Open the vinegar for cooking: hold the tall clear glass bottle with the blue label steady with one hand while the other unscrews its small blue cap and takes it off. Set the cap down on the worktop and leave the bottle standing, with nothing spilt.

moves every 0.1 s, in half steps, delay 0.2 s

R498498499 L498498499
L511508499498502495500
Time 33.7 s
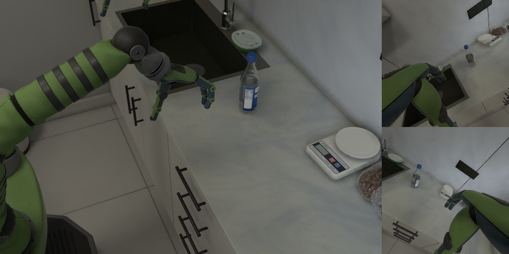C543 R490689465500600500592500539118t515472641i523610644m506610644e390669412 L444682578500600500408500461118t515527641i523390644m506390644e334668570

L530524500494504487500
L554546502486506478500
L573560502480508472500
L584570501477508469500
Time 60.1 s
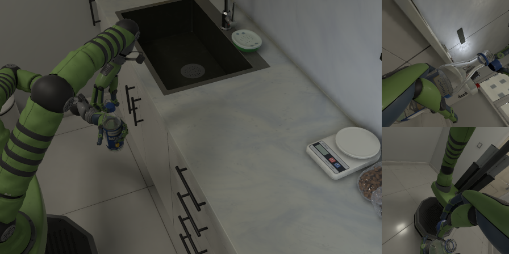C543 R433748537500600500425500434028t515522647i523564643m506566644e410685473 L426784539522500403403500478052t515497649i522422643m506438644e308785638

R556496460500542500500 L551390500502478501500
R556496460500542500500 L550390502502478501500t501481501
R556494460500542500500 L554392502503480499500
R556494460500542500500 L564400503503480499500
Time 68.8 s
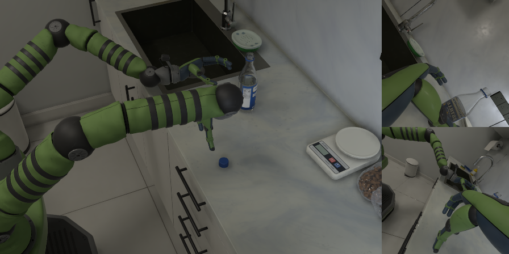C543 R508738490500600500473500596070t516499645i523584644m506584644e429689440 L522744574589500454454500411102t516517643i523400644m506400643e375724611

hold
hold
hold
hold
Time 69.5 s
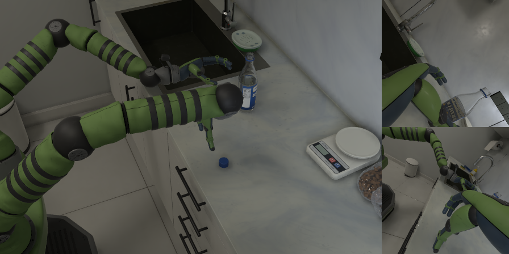C543 R509738490500600500473500596070t516499645i523584644m506584644e429689440 L522744574589500454454500411102t516517643i523400644m506400643e375724611

done
